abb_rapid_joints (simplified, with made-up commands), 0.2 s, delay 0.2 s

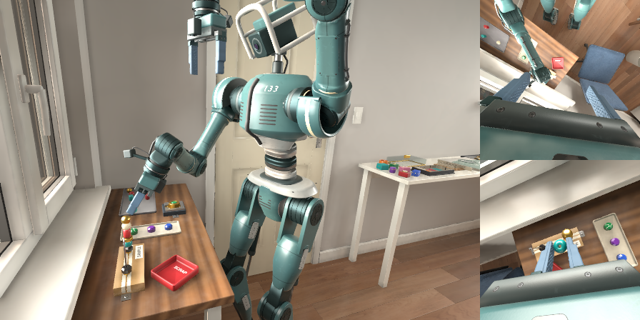R joints 34 0 -39 93 -8 -107 -117, 524 -76 949, 45 -25 -86, -49 -87 -1, 25. L joints 143 18 -101 89 139 -99 70, 350 36 1335, 0 0 -100, 0 100 0, 110. Torso joints 472. Base. Camera 751 637 1287, -64 -72 -26, -75 65 4
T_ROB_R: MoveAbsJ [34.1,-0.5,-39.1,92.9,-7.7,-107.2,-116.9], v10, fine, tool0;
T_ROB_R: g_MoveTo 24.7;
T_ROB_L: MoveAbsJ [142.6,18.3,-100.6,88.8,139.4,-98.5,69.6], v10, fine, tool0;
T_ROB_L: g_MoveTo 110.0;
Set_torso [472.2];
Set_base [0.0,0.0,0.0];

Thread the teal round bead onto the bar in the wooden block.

T_ROB_R: MoveAbsJ [41.4,-9.4,-41.2,72.0,-8.3,-97.3,-113.3], v500, fine, tool0;
T_ROB_R: g_MoveTo 0.2;
